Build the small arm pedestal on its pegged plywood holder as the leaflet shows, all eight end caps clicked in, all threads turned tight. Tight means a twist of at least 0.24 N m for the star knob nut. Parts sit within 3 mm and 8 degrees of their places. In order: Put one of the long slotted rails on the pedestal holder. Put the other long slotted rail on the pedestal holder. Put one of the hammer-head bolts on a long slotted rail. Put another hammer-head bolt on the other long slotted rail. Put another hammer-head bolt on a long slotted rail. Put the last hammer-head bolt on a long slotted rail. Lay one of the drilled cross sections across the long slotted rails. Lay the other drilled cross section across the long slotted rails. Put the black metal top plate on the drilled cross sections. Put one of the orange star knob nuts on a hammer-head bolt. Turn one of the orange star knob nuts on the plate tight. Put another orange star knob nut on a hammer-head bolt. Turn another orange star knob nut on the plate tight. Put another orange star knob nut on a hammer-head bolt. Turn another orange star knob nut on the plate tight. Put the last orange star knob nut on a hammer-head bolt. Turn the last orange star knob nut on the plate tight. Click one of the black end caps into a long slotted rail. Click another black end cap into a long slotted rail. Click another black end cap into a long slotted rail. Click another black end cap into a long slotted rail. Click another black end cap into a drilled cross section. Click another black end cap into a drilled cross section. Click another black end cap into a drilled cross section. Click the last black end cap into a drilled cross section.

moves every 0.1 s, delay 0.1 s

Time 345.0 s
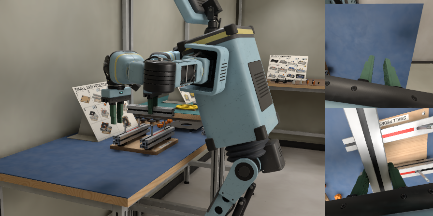C510 R490591739500600500458500409040e528523806 L458578624500600500438500421022e499528558

hold
R503504507
R505509513499500500500
R504509510
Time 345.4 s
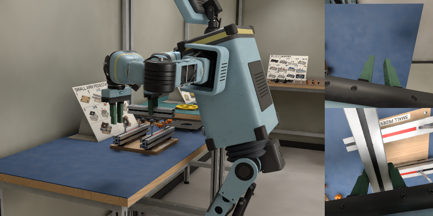C510 R491593742500600499458499409040e530525808 L458579624500600500438500421022e499528558

R502506504
R500506500
R500507499
R500508500
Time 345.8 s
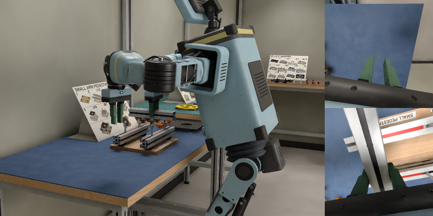C510 R492597743501600499458499409040e531527809 L458579624500600500438500421022e499528558

R500508500
hold
R500500500
R500498500
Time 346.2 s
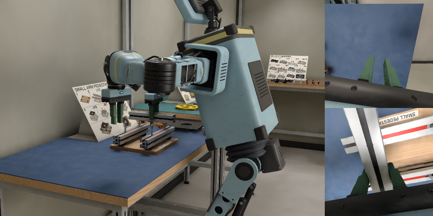C510 R492600743501600499458499409040e531529809 L458579624500600500438500421022e499528558

hold
R500500500
R500508500
R500516500
R500520500
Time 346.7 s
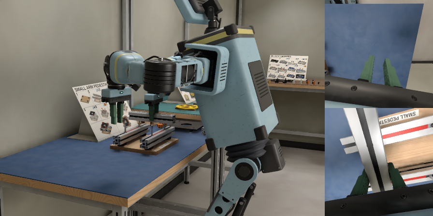C510 R492604743501600499458499409040e531531808 L459579624500600500438500421022e499528558

R500519500500500501500
R500511500
hold
hold
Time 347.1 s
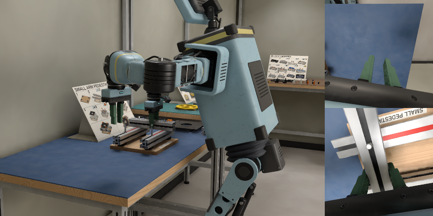C510 R492609743500600499458499409040e530534808 L459578624500600500438500421022e499528558

hold
R500501500500500500514
hold
hold
hold
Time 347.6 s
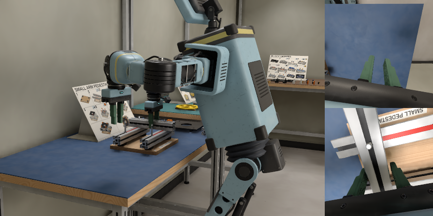C510 R492609743500600499458499409054e530534808 L459579624500600500438500421022e499528558

R500497500
R500491500
R500484500
R501478499e501484501
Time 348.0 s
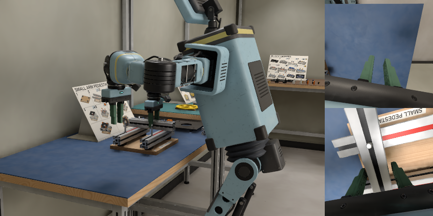C510 R492606743500600499458499409054e530532808 L459579624500600500438500421022e499528558

R501477501500506500508
R502479504500517500500
R506485508500529500500
R508488513500538500500
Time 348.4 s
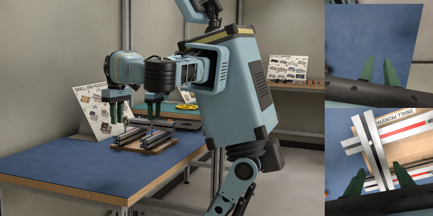C510 R493597745500600499437499422062e533527810 L459579624500600500438500421022e499527558

R510492517500544500500
R512495520500548500500e519496515
R515497522500548500500
R517499525500548500500
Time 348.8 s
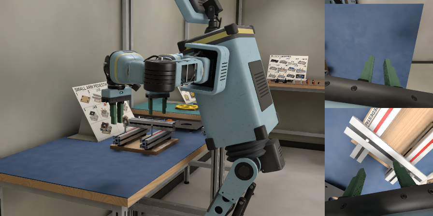C510 R497594752500600499404499473062e541526817 L459579624500600500438500421022e499527558

R520501528501549500500
R522502530501548500500
R524503532500549500500e540501519
R526504534500549500500e544500518
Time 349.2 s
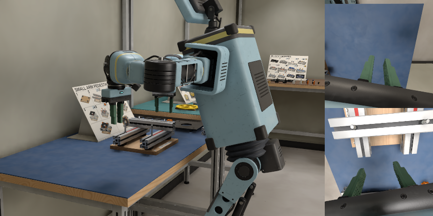C510 R508595767500600500415500553062e557527825 L459579624500600500438500421022e499527558

R528504535500548500500e548502516
R530505537500548500500e552504513
R532506537500548500500e555504509
R534507537500549500500e558504505
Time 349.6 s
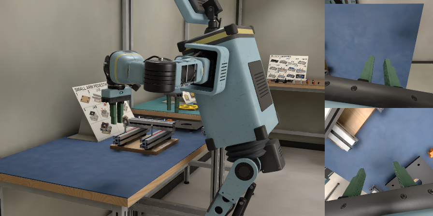C510 R519597781500600500464500593062e580528831 L459579624500600500438500421022e499528558

R535507538501549500500e559502501
R536508538501548499500
R536508537500548500500
R538509535500548500500
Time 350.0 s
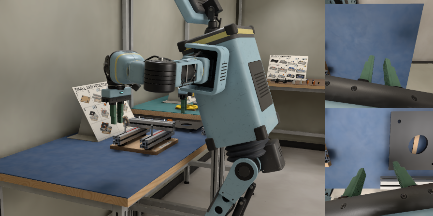C510 R537600799500600500546500589062e606530829 L459579624500600500438500421022e499528558

R539509534500548500500
R539509533500548500500
R538509530500547500500
R539509527500547500500e539499478
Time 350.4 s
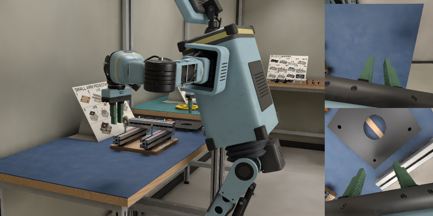C510 R552604812500600500590500543062e628529821 L459579624500600500438500421022e499528558

R541510525500546500500e539501475
R543512523500545500500e536500474
R543512518500538499500e531498475
R538511512500526500500e525497477
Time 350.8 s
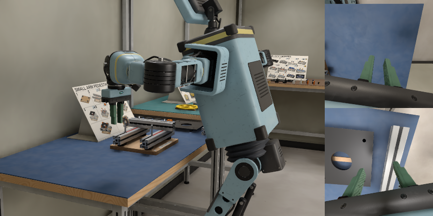C510 R570609823499600499597500475062e644528810 L459578624500600500438500421022e499527558

R527509506500514500500e517499483
R512504503
R503501501501501499500
R500500500
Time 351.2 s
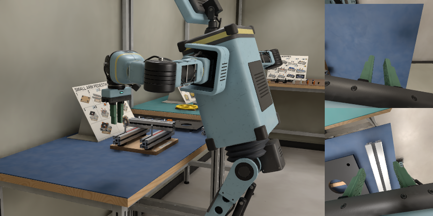C510 R580612825499600500591500458062e649528805 L459578624500600500438500421022e499528558

hold
hold
R494510492
R489521483499500499500
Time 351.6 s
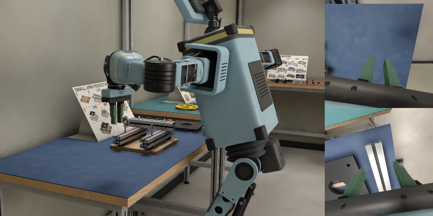C510 R579612825500600500590500457062e648528807 L459578624500600500438500421022e499528558

R488524480
R489523481500500499500
R491522481
R493520482
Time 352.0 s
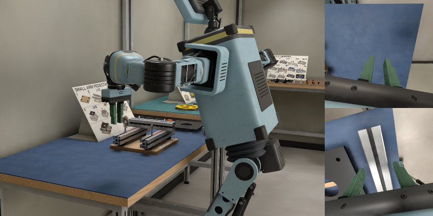C510 R574623816502600499591498458062e639529814 L459579624500600500438500421022e499528558

R496512489
hold
hold
R500499500500500500460
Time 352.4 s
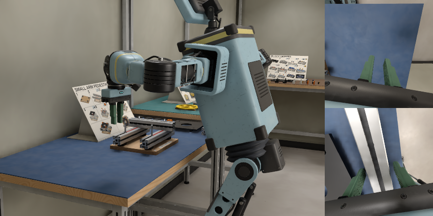C510 R573627812502600499591498458062e637529816 L459578624500600500438500421022e499528558

R499500500500500500460
R499500500500500500460
R500500501500500500460
hold
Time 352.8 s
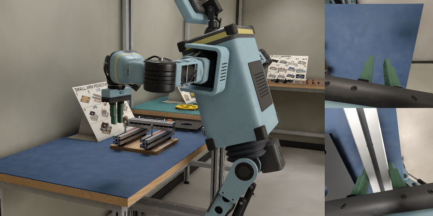C510 R573627812501600499591498458040e637529816 L459579624500600500438500421022e499528558

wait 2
R500496500
R500491500
R500485500e509501493
R499481499500499500500e511501492
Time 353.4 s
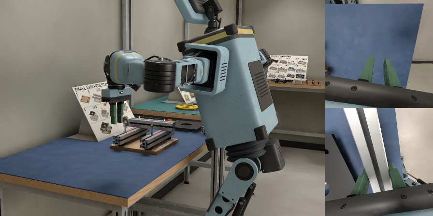C510 R573623813502600499591498458040e639529814 L459578624500600500438500421022e499528558

R493478498500494500500
R484478497500488500500
R468478493499481500500
R456477489500476500500
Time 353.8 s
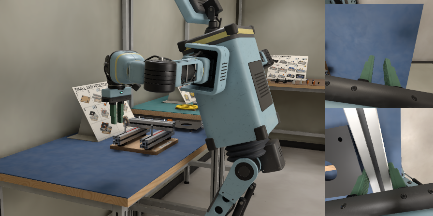C510 R566614811502600499597498474040e636529817 L459578624500600500438500421022e499527558

R449477482500475501500
R447479477500477501500
R448479472500479500500
R450480469499480500500
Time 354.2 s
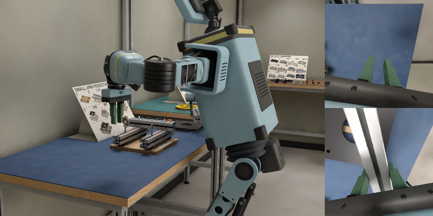C510 R543605801501600501599499510040e612530828 L459578624500600499438500421022e499527558

R452481466499481500500e434494512
R454481463500482501500e432490506
R456481460500483501500e431490499
R457482458500484500500e432492494
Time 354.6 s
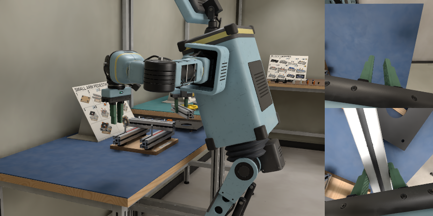C510 R520597783501600500591499540040e582527831 L459579624500600499438500421022e499528558

R459483456500484500500e434492488
R461484455499484501500e438491482
R462485453499484501500e440491477
R464486451499484500500e442492472
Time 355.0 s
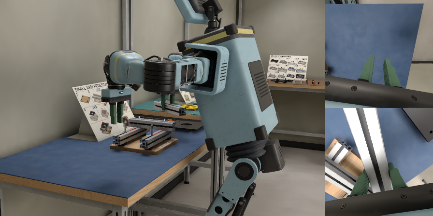C510 R503591763501600500579499562040e553523824 L459579624500600499438500421022e499528558

R465488450500484500500e445494467
R466488450500484501500e450494464
R467491448499484501500e453497460
R468495447499483500500e456500456
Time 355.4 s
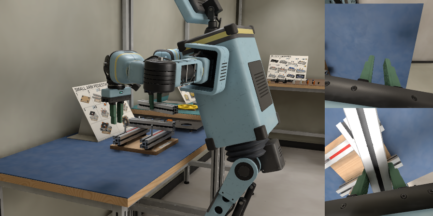C510 R490587743501600500564499577040e530521808 L459579624500600499438500421022e499528558

R468499448500483500500e461502454
R468504450500484501500e466505453
R472509458499488501500e474508459
R478511469499493500500
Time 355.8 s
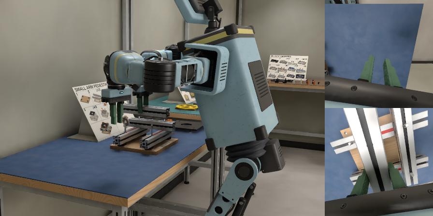C510 R476589721500600500544500590040e515523788 L458579624500600500438500421022e499527558

R488508485
R496502497
hold
hold
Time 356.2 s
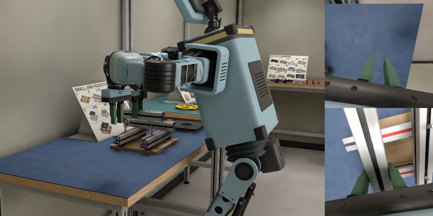C510 R473591717500600500542500591040e512525783 L459578624500600500438500421022e499527558

hold
hold
R498504494
R495508489499500501500
R496507491
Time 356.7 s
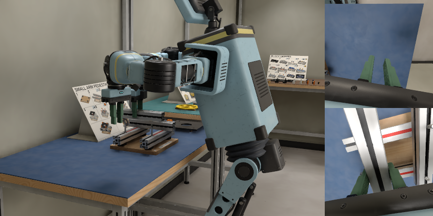C510 R473593715500600500542500591040e511526781 L459578624500600500438500421022e499528558

R499505497
R501506500
R501507501
R500508500
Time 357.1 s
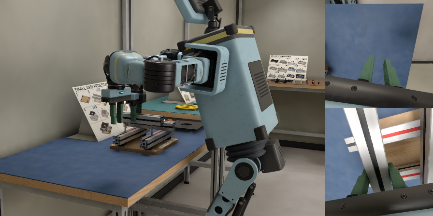C510 R472596714499600499542501591040e511528780 L459579624500600500438500421022e499528558

R500508500
R500504500
R500500500
hold
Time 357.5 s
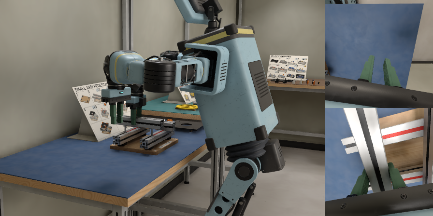C510 R472600714499600499542501591040e511530780 L458579624500600500438500421022e499528558

hold
R500508500
R500517500
R500521500
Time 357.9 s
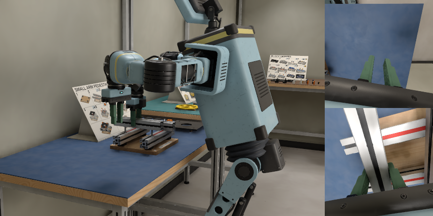C510 R472604714500600499542501591040e511532780 L459579624500600500438500421022e499528558

R500519500
R501510499
R501502500
R500499500
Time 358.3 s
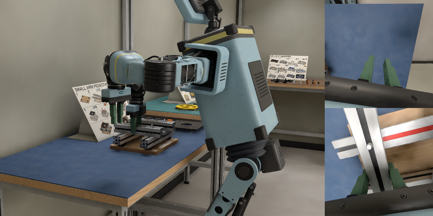C510 R472609714500600499542501591040e511535779 L459578624500600500438500421022e499527558

hold
R500501500500500500514
hold
hold
hold
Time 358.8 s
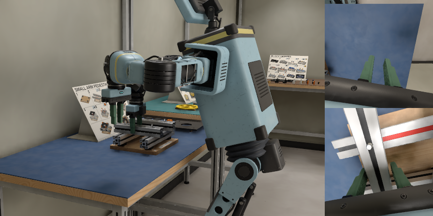C510 R472609714500600499542501591054e511536779 L459579624500600500438500421022e499527558

R500499500
R500494500
R500487500
R500480500
R501476501500500500522
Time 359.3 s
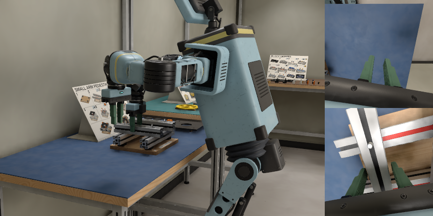C510 R472605714500600499542501591054e511533779 L459579624500600500438500421022e499528558

R505474509
R511474521
R518479534
R523486546e525486543
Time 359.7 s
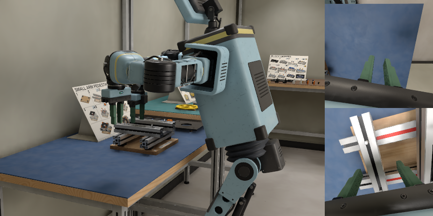C510 R476593723499600499542501591076e516526789 L458579624500600500438500421022e499527558

R526493551501499499500
R527498552
R528503553
R527506553
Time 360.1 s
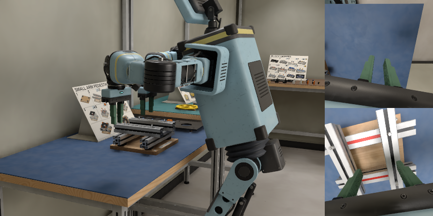C510 R486592742499600500541500591076e531524809 L459579624500600500438500421022e499528558

R526508551
R527510551e547501532
R527512551e549502528
R526513550500499500500e550504523
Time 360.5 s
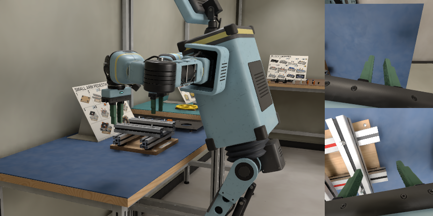C510 R498596765500600500541500591076e552525823 L459579624500600500438500421022e499528558

R526515550
R526517550
R525518549
R525518549
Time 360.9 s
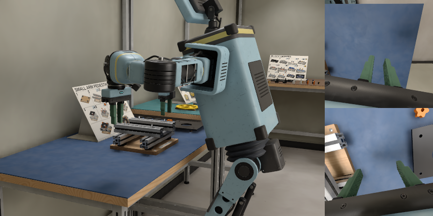C510 R510602788499600500540501592076e575529830 L459579624500600500438500421022e499527558

R525520549
R524520547e537502502
R521519540
R515514530
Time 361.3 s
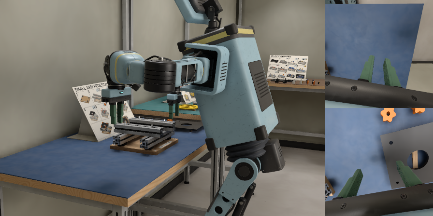C510 R521611809499600500540500591076e592530831 L459579624500600500438500421022e499528558

R508508517501500499500
hold
hold
R500500499500500500500
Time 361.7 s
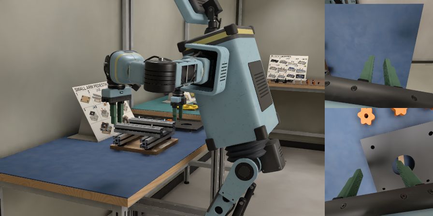C510 R524614815500600501540499592076e594531831 L459578624500600500438500421022e499528558

R501502499
R507514498
R513527496499500501500
R515531494
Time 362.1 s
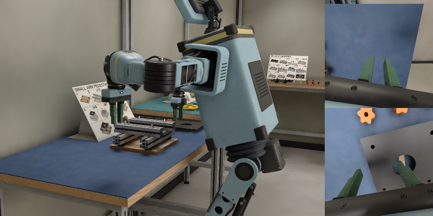C510 R526618814500600500540500592076e595533831 L459579624500600500438500421022e499528558

R513528495
R508516497
R503505499
hold
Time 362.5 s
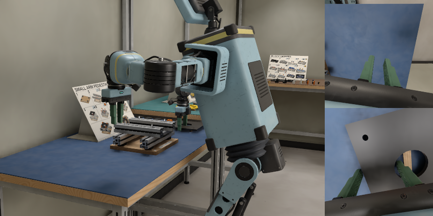C510 R530628812499600499540501592076e596535831 L459578624500600500438500421022e499528558

R500500500500500500460
R500500500500500500460
R500500500500500500460
R499500500500500500490
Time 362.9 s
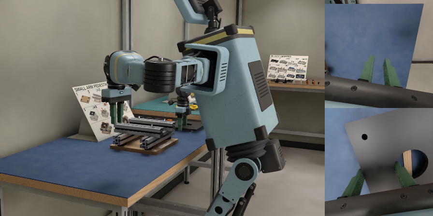C510 R530628812499600500540501592064e596535831 L459579624500600500438500421022e499528558

R499500500500500500490
R500500500500500500490
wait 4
R500493500
R499485499500499500500
R496475495501495500500
R493469487501490499500
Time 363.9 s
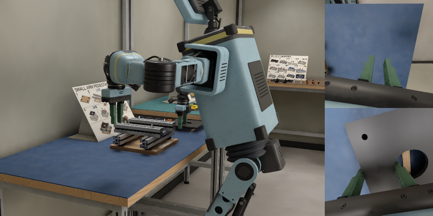C510 R530623811499600498537502593064e598534831 L459578624500600500438500421022e499528558

R489469480501484499500e488491501
R486474474502480500500e480491501
R482475468502477500500
R480475464501477499500
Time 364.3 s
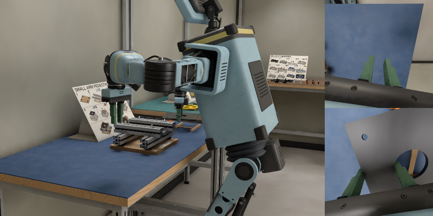C510 R524611800499600499509501600064e590530831 L459578624500600500438500421022e499527558

R479476461501478500500
R478478460501479500500
R478479459501480500500e455489494
R477479459501480500500
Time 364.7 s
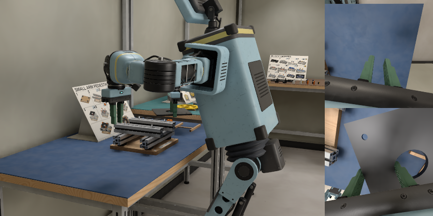C510 R514602782500600498476502597064e572527830 L459578624500600499438500421022e499527558

R477481459502481501500
R477483458502482501500
R477484457501482501500e452491479
R476485457501482501500e454490476
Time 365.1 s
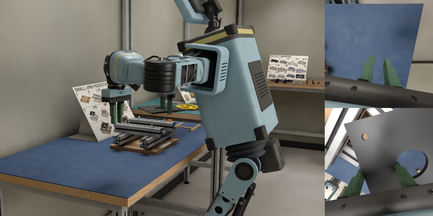C510 R504595763501600499449501586064e551524823 L459578624500600499438500421022e499528558

R477487457501483501500e456492473
R476489456501482501500e457494470
R476492456501481501500e459496467
R476493456501481501500e462497465
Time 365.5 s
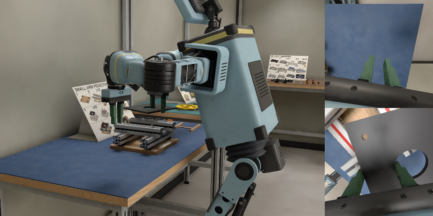C510 R494591744501600499427501568064e532522810 L458579624500600499438500421022e499528558

R476498456501481501500e465500463
R477503458501482502500e469503462
R479507463500486502500e475505465
R483510470500490502500e481507471
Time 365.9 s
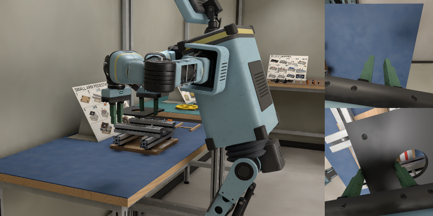C510 R484593725502600499411502546064e518524793 L458579624500600500438500421022e499527558

R491507484501495502500e490504484
R497502496e497500495
Re500498501
hold
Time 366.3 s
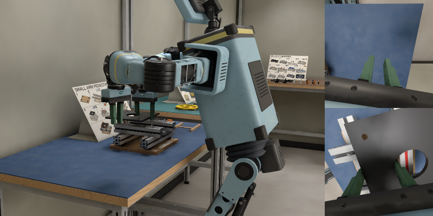C510 R482595721501600500409501542064e515525789 L459579624500600500438500421022e499528558

hold
R508499501
R518502501500500502500
R523503501
